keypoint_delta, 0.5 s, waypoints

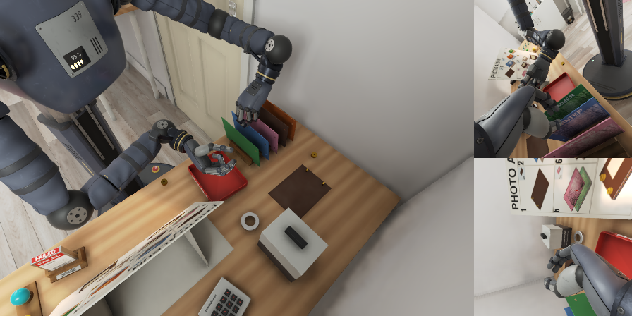R -3 557 388, 95 -32 -2, 18 58 -79, 18, tips 15 31 124, 23 64 126, 6 63 125, -10 40 66, -21 39 60. L 55 575 547, 10 99 -5, 75 -5 66, 15, tips 15 -32 124, 23 -61 126, 6 -62 126, -10 -40 66, -21 -39 59. Base. Camera 743, 3 82 57, 100 -3 0

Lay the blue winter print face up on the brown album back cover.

R500500500500498504501503496t500500500i500500500m500500500r500500499l500500500 L510547505502501502494501497t500500500i500500500m500500500r500500500l500500501 B500500500
